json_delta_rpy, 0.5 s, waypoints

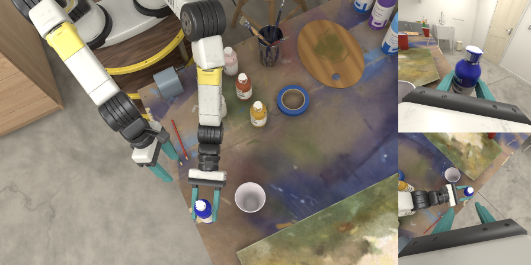R 750 -54 344, 37 14 -92, 80 -55 24, 60. L 870 -34 126, 81 -49 -32, -54 -84 -8, 53. Camera 1140 37 1517, -36 2 -93, 40 91 -14

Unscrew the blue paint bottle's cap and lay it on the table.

{"right": {"position": {"x": 45.1, "y": 42.0, "z": -30.2}, "rotation": {"roll": -6.3, "pitch": 4.9, "yaw": 3.0}}, "left": {"position": {"x": -25.5, "y": 18.7, "z": 61.9}, "rotation": {"roll": 3.8, "pitch": -9.5, "yaw": -8.7}, "grip": 0.44}}
